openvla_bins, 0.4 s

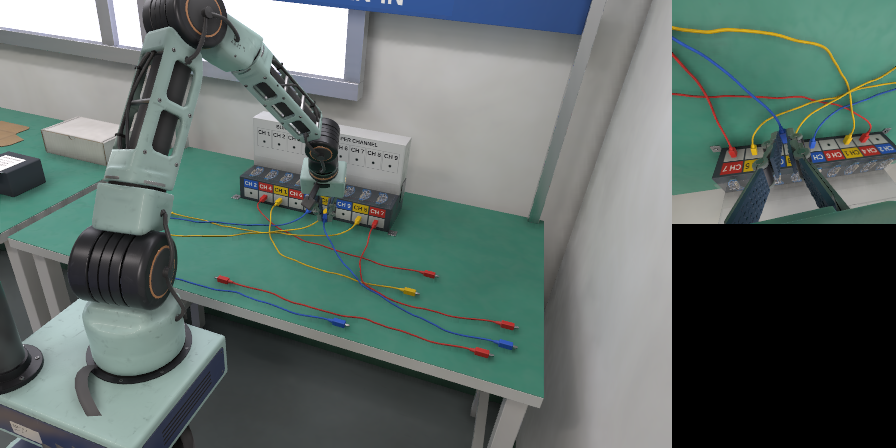R -27 -26 1228, 0 50 87, -99 -11 6, 11. Base. Camera 674, 6 -86 -50

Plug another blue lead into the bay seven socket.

142 130 163 125 161 148 0 128 128 128
